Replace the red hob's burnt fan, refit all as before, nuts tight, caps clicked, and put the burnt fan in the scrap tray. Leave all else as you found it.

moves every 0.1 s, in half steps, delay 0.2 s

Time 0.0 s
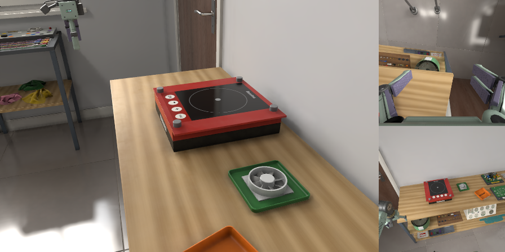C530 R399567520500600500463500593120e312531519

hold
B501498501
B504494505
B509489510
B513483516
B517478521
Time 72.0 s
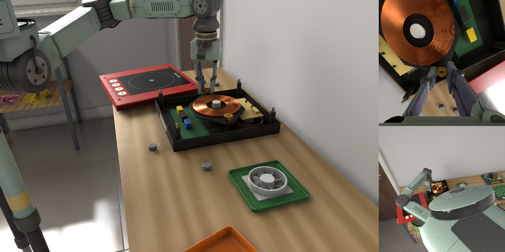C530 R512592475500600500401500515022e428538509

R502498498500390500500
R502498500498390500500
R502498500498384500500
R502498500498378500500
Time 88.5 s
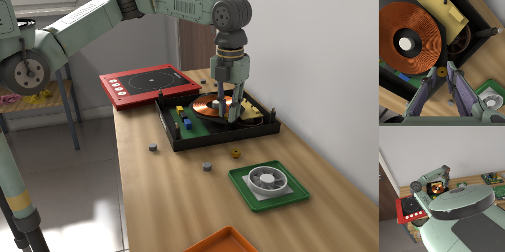C530 R524592430500600500588500452022e455528489

R502500500500384500500
R502500500500426500500
hold
R502500500500494500500
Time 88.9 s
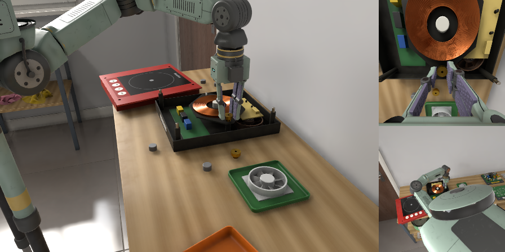C530 R524592430500600500593500536022e454524487

hold
hold
R502500500500552500510
R502500500500602500508
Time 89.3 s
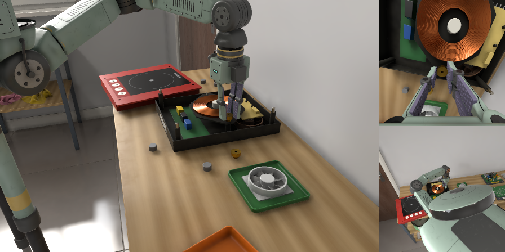C530 R524592430500600500588500548022e454523487

R500500500500626500500
R500500500500626500500
R500500500500624500500
R500500500500622500500
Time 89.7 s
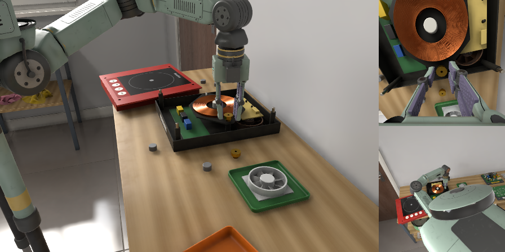C530 R524592430500600500600500494032e455527488

R500500500500626500500
R500500500500624500500e506532506
R500500500500626500500
R500502500500624498500
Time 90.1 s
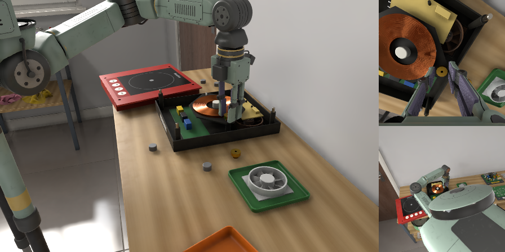C530 R524592430500600500558500419030e456533490

R500500500500624498500
R500500500500624500500
R500500500500622500500
R500502500500624500500
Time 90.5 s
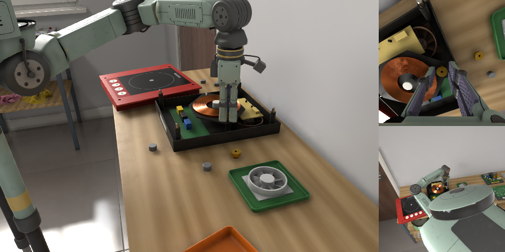C530 R524592430501600500472500404030e457538491

R500502500502624500500
R500500500500624500500
R500500500500626500500
R500500500500626500500
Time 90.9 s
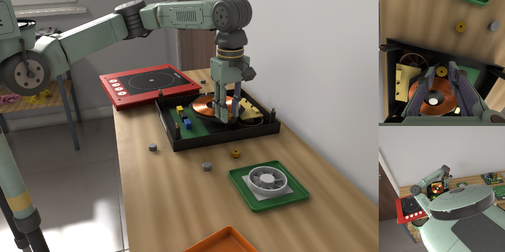C530 R524592430500600500408500460030e458542491

R500500500500624498500
R500500500500624498500
R500502500500622500500e500498500
R500502500502626500500e500488498
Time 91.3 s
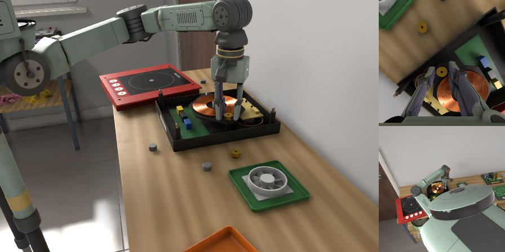C530 R524592430500600500412500548030e459545491

R500500500502624500500
R500500500500624500500
R500500500500624500500
R500500500500608500485
